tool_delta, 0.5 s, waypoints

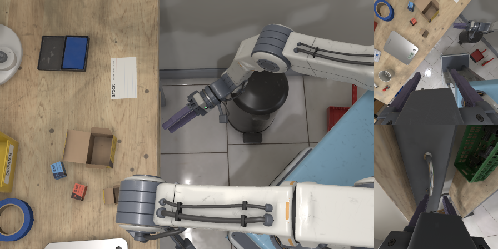R -103 1241 317, -81 30 -51, 34 94 0, 36. L -77 787 37, 0 100 0, 70 0 72, 80. Camera 1292, -4 97 25, 100 4 0

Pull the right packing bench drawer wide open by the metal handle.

R525485540500500500500 L500500500
